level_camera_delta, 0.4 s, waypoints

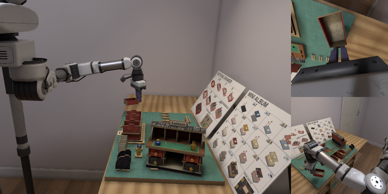R -24 402 1264, 8 100 4, -46 1 89, 9. Base. Camera 506, 1 29 96, 100 -3 0

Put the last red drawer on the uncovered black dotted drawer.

R492483477497467501491
